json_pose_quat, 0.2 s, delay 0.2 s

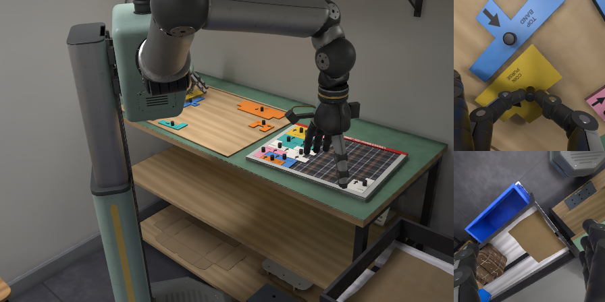R 382 -498 340, 0 0 -100, 0 100 0, 126, tips 0 -75 145, 23 74 147, 0 74 147, -23 74 147. L 210 775 45, 0 0 -100, -97 25 -1, 7, tips 0 14 144, 23 -90 140, 0 -11 146, -23 -95 136. Base. Camera 13 -1349 873, 15 86 -48, 98 -20 -5
{"right": {"position": [0.382, -0.498, 0.340], "rotation": [0.001, 0.000, -1.000, 0.000], "gripper": 0.126, "thumb": [0.000, -0.075, 0.145], "index": [0.023, 0.074, 0.147], "middle": [0.000, 0.074, 0.147], "ring": [-0.023, 0.074, 0.147]}, "left": {"position": [0.210, 0.775, 0.045], "rotation": [0.001, -0.612, 0.791, -0.003], "gripper": 0.007, "thumb": [0.000, 0.014, 0.144], "index": [0.023, -0.090, 0.140], "middle": [0.000, -0.011, 0.146], "ring": [-0.023, -0.095, 0.136]}, "base": [0.000, 0.000, 0.000]}

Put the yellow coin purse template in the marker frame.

{"left": {"position": [0.210, 0.774, 0.079], "gripper": 0.000, "thumb": [0.000, -0.006, 0.134], "index": [0.023, -0.089, 0.140], "middle": [0.000, 0.021, 0.127], "ring": [-0.023, -0.084, 0.142]}}
